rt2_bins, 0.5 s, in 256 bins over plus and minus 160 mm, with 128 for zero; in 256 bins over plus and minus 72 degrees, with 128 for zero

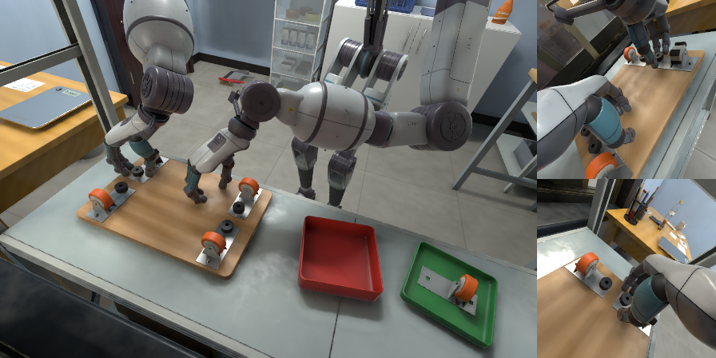R 825 -165 756, 0 1 -100, 50 -86 -1, 38, tips 21 28 153, 34 87 155, 9 87 155. L 731 16 747, 1 -1 -100, -98 20 -1, 40, tips 21 -30 152, 33 -89 154, 9 -92 154. Base. Camera 1033 414 1253, -58 -43 -69, -65 76 7

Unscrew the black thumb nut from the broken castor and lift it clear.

0 128 128 128 128 128 109 200 129 138 126 127 123 127 128 123 126 128 128 128 128 128 128 156 128 128 128 128 128 128 128 128 128 128 128 128
